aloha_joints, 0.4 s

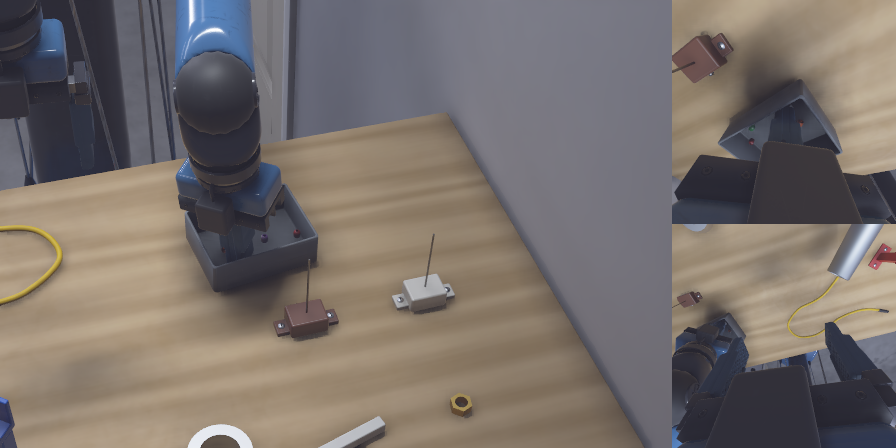R joints -21 41 73 0 -115 21, 611 -8 242, 0 0 -100, 0 -100 0, 94. L joints -6 21 68 -5 -91 -26, 556 184 27, -3 9 -100, -54 -84 -6, 0. Torso joints 832. Camera 1355 82 905, -67 17 -72, 20 98 5
[-0.107, 0.375, 1.179, -0.087, -1.590, -0.458, 0.00, -0.372, 0.717, 1.282, 0.000, -1.999, 0.373, 1.00, 0.832]

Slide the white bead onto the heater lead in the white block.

[-0.099, 0.366, 1.214, -0.060, -1.603, -0.261, 0.14, -0.373, 0.717, 1.281, 0.000, -1.998, 0.373, 1.00, 0.832]
